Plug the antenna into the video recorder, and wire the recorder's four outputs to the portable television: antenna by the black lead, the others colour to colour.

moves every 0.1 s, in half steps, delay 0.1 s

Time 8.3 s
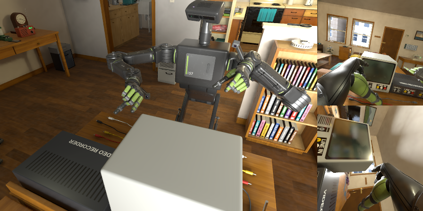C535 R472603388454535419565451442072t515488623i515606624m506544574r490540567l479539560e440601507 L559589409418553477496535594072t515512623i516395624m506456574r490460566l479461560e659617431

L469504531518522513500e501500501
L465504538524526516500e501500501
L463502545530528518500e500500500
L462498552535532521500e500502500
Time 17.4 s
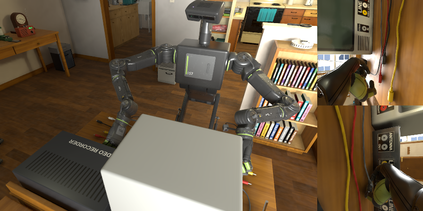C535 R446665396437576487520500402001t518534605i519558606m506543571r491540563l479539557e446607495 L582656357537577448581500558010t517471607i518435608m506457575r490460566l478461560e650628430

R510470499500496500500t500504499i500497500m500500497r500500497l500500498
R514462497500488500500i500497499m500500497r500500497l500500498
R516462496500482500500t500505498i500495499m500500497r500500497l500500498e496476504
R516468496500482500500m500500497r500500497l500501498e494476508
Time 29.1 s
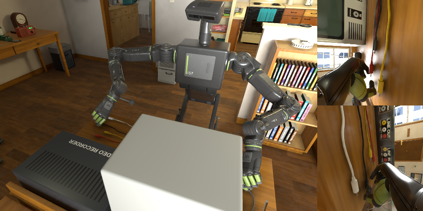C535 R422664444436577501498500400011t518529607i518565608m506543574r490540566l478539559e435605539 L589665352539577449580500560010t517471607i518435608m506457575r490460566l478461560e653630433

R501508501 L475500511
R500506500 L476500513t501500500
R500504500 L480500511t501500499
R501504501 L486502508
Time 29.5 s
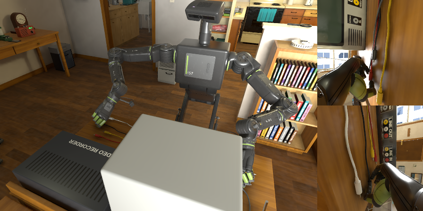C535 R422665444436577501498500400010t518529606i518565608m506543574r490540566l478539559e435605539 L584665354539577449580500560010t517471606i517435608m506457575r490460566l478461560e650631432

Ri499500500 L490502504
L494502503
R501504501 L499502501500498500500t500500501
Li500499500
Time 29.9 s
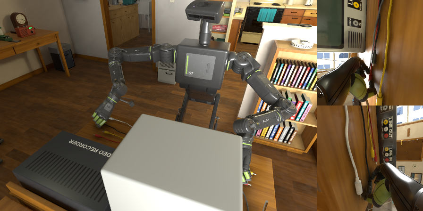C535 R422666444436577501498500400010t517529606i517565608m506543574r490540566l478539559e435605539 L583665355539577449579500561010t518471606i518435608m506457575r490460566l478461560e649632431

hold
L501502501
Rt500505500i500495500 Lt500495500i500505500
R501502501
Ri501495500 L503500500i501505500
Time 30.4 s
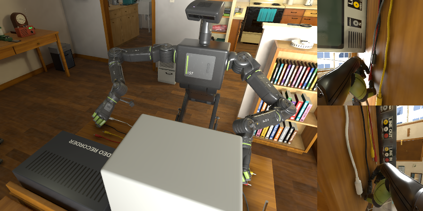C535 R422665444436577501498499400007t517531606i518564608m506543574r490540566l478539559e435605539 L583665355539577449579500561007t517469606i518436608m506457575r490460566l478461560e649632431

R500500503i501495500 Li501505500
R501500504 Li500505500
Rt500502500i500498500 Lt500499500i500505500
Rt501500499i500499499 Lt501500500i501502499
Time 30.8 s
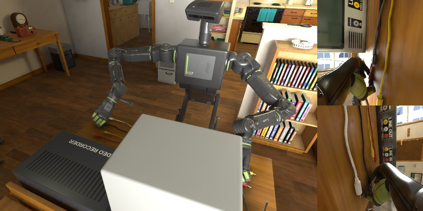C535 R422665444436577501498500400003t517534606i518559608m506543574r490540566l478539559e435605539 L582665355539577449579500561003t517466606i518440608m506457575r490460566l478461560e649632431

Rt501504497i501494497m500500497r500500498l501500498 Lt501495497i501507496m500500498r500500498l501500498
Rt502508495i502490495r500500497 L504502501t501490495i502511494m500500497r500500497l501500497
Rt502509495m500500497l501501497 Lt501489494i502511494m500500497r500500497
Rt502511495i502490496m500500497r500500497 Lm500500497r500500497l501500497
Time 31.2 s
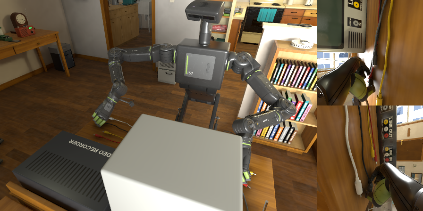C535 R422666444436577501498500400001t517534605i519558607m506543572r490540564l479539557e435605539 L582665355539577449579500561001t517466606i518442607m506457572r490460564l479461558e649632431

Rm500500497r500500497l501501498 Lm500500497r500500497
Rm500500497l500500498 Li502511494m500500497r500500497l500500498
R501500501t501512494i501489495m500500497r500501497l500500498 L504498501m500500497r500500497l500500498
R503496503 L504496501
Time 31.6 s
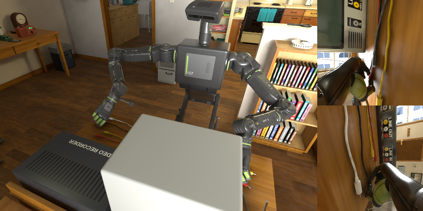C535 R422665444436577501498500400001t518534606i520557607m506543568r490540561l479540555e435605539 L582665355539577449579500561001t517465606i518442607m506457568r490460560l479461555e649632431

R504490501m500500497r500501497l500501498 L500488503m500500497r500499497l500499498
R507480499t502510494i501491495m500500497r500501497l500501498 L496478504500502500500t501492496i501508496m500500497l500499498
R511466494497492500500t502507496i500494497l500501498 L491466506500508500500t501495498i501505498m500500497l500499498
R514460494496486499500t502506497i500496498m500501498r500501498 L489460506500514500500m500499498r499499499
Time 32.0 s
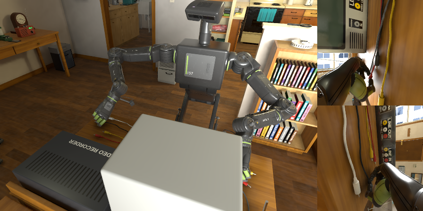C535 R423663443436577500499500400001t517534606i519557608m507544564r490542557l478541552e435604540 L582663355538577449580500560001t517466606i518442607m506456565r490459557l479460552e649631431

R514464494494484497500r500501499l500501499 L487464507500518500500l500499499
R513472493493484496500t501506497m500501499 L487472507501518501500m500499499r500499499
R510484496 L493484504501510501500
L499494501
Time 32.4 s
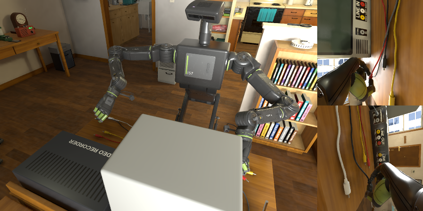C535 R425656441438578490510495401002t518534606i519557608m506545563r490543556l478542551e435603543 L578656356532577445587500550002t517466606i519443607m506455563r490458556l478459551e650628430

R503496500500498500500 Lr499499499
L501498501
hold
R501498501
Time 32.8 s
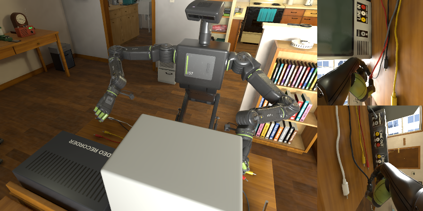C535 R425656441439578489511495401002t517534606i519557608m506545562r490543556l478542551e435603543 L578656356532577445587500549002t517466606i519443607m506455563r489457556l478459551e650628430

hold
hold
R503498500
L503500500
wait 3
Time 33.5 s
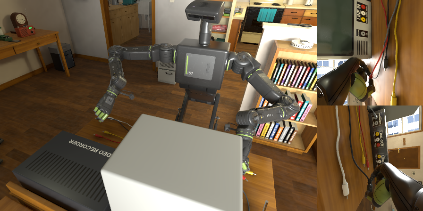C535 R426656441439578490511495401002t517534606i519557608m506545562r490543556l478542551e435603543 L578656356532577445587499549002t517466606i519443607m506455563r489457556l478459551e650628430

R514492489497492497500 L484490507500508500500
R527484473493484496500 L466480511500516500500
R537478458492476494500 L446472517500522500500
R544474451490470493500 L435468522501526501500e472484480
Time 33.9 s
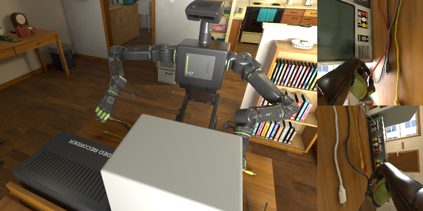C535 R431654435443579480522491403002t517534606i519557608m506545562r490543556l478542551e435603541 L571653358526577442592499540002t517466606i519443607m506455563r489457556l478459551e648627428

R548474446487466490500 L428470524503528500500
R550478445487466490500e497490475 L428472524503528500500t501494497i501506498
R551482444489466491500i501495497 L428480524501530501500t501495497i501505498
R553488442489466491500 L425488524501530501500
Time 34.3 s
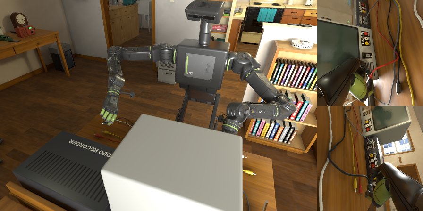C535 R442649422456580460545481413002t517534606i519557608m506545562r490543556l478542551e434601535 L554647363513578439598499519002t517466607i519443608m506455563r489457556l478459551e640624424

R553496442487466490500 L425496524501528501500t501494497i501505497
R551498444487466490500t501508496i500494497 L425498524501528501500
R544498451489470491500t501507497i500495498 L433500521501526501500
R538496456489474494500e507514456 L442498518501522501500
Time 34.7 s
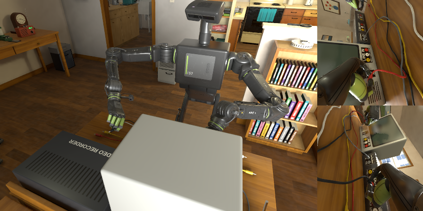C535 R453649409474579444563470428002t517534606i518557608m506545562r490543556l478542551e435600525 L537647368499579439600499498002t517466606i519443608m506455563r489457556l478459551e630624421

R541498456490476496500t501506497i501496498e509544463 L443498520500522500500
R547502451492472494500 L435498522500526500500
R551500446489466491500 L428500524501528501500
R553498442487464490500t501507497i501495497 L424498522501528501500
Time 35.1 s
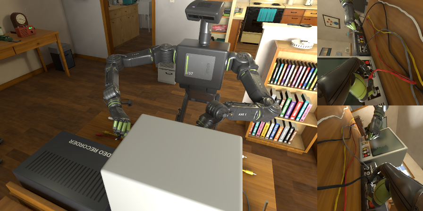C535 R464649397492575435575461446002t517534606i519557608m506545562r490543556l478542551e439613514 L522647372488580441598499479002t517466606i519443608m506455563r489457556l478459551e619624420

R550502445489468491500t501508496i501493496 L428504521503526500500t501493497i501506497
R544510448489474494500t501509496i501492496 L439514513501520501500t501492496i501507496
R531520455490480496500t502510495i502491495 L453522504501514501500t501490495i501508496
R516526468t502512494i502490495 L475526497
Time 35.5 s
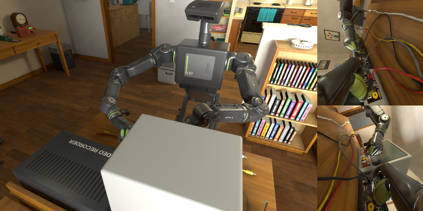C535 R473652385510570429581453466002t517534607i519557608m506545562r490543556l478542551e448625500 L507651375479581445593500463002t517466606i518443608m506455563r489457556l478459551e607624420

R504524482i502490494 L493522493499502501500t501494497i501505497r500499500
R500512492t501508496i500493496 L499510496
Rt501505497i500495497 L500502497
R501496499 L500498500i501505498
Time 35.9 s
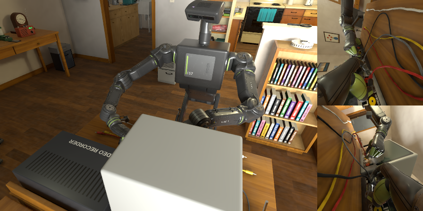C535 R473656382511570429582453467002t517534607i518557608m506545562r490543556l478542551e451627497 L505654374478580445593500462002t517466606i518443608m506455563r490457556l478459551e605625421

Rt501506497
R503498500i501496498
L503498500
hold
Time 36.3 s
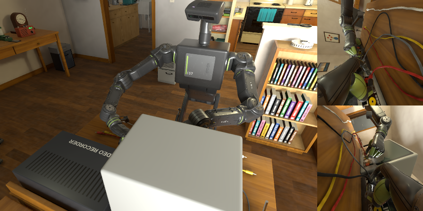C535 R473656382511570429582453466002t517534607i519557608m506545562r490543556l478542551e451627497 L505654374478580445593500462002t517466606i519443608m506455563r490457556l478459551e605625421

hold
L501498501
L497500500497498500500
L493500501496498501500
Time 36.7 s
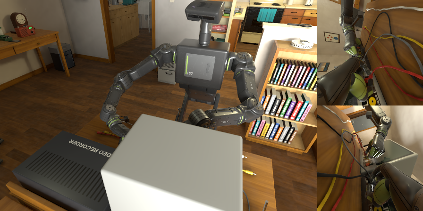C535 R473656382511570429582453466002t517534607i519557608m506545562r490543556l478542551e451627497 L505654373478580444593500463002t517466606i519443608m506455563r490457556l478459551e604625421

R503496500499500501500 L492500500494500503500
R504496496496502501500 L492500500494500503500
R506498494494504503500 L492502500494498503500
R506498497494506503500 L492502500494498503500
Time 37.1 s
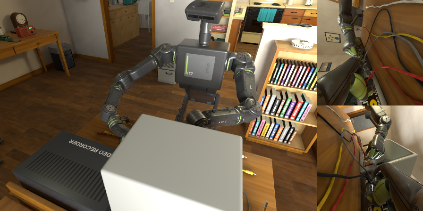C535 R474656381509568427582453466002t517534607i519557608m506545562r490543556l478542551e451628497 L503655373477577441593500464002t517466606i519443608m506455563r490457556l478459551e603626422

R504496496494506503500 L493500499494500503500
R504496496 L494500497496500501500
R504498493 L497500497
R503498494 L499498496
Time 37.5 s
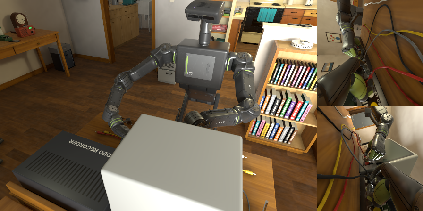C535 R474656379506566425581453465002t517534607i519557608m506545562r490543556l478542551e452629496 L501656372477575439593500464002t517466606i519443608m506455563r490457556l478459551e602626422

R501496496e503494492 L499498496
R501496496e503494492 L499498496
R501496496e504498490 L500496497
R501496496t501507497i501494497e506500492 L501496499
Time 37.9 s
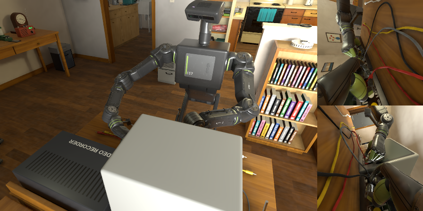C535 R474656378506566425581453466002t518534606i519557608m506545562r490543556l478542551e452628495 L500656371476575439593500464002t517466606i519443608m506455563r490457556l478459551e601626422

Rt501508496i501493496e504500493 L501498499
Rt500509495i501492496
R501498499t500511494i501491495
Rt500512494i502490495
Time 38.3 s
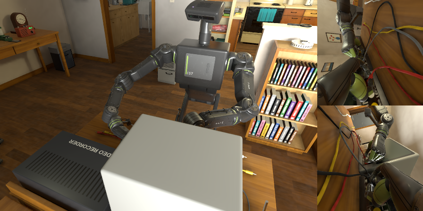C535 R474656378507566425581453466002t519534606i518557608m506545562r490543556l478542551e452628495 L500656371476575439593500464002t518466606i519443608m506455563r490457556l478459551e600626422

Ri502490494
Rt501515492i503488493 Li501506496
R500496497499500501500t502521487i504482488m500500501 L503496497499500501500t501491496i502509495
R500496494t502521486 L501496496496500501500t501490495
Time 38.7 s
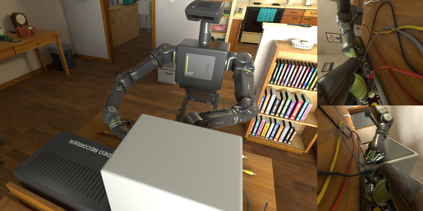C535 R474656378506566425582453466002t519534607i518557608m506545563r490543556l478542551e452628495 L500656371476575438593500464002t518466606i519443608m506455563r490457556l478459551e600626422

R499496493497502500500t501522486i504481487 L501496493496498501500t501488494i502510494
R497494492t501522486 L501496493496500501500t501486493i501512493
R496494490497502503500m500500499 L500496492496500501500t501484492i501514491
R494494489497502503500 L499496493496500501500t502482490i501516489
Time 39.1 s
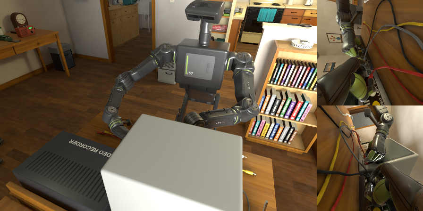C535 R474656378506565424582453466002t520534606i519557608m506545563r490543556l478542551e453629495 L500655370476573436593500464001t518465606i522444608m506455563r490457556l478459551e600626422

R493496487 L497496494496500501500t502481489i500517488
R493496487497502500500 L499498490494500503500t503479486i503519486
R494494489496504501500 L500498489
R496496487 L500498489496500501500t502478486
